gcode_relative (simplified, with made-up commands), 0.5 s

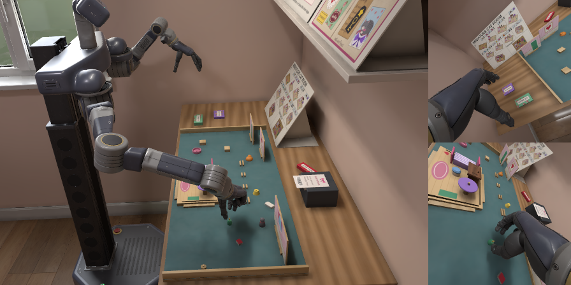R 517 -434 866, 0 0 -100, 50 87 0, 32, tips 15 23 125, 24 71 126, 6 71 125, -10 40 66, -22 39 60. L 367 367 1090, 0 0 -100, -100 0 0, 96, tips 15 12 123, 21 -106 124, 4 -106 125, -13 -107 122, -28 -104 102. Base. Camera 479 -1437 1697, 0 87 -49, 100 -2 -4

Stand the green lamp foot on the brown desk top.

T1 G91 G1 X0.6 Y-1.1 Z-6.1 A0.0 B0.0 C0.0 S32.8
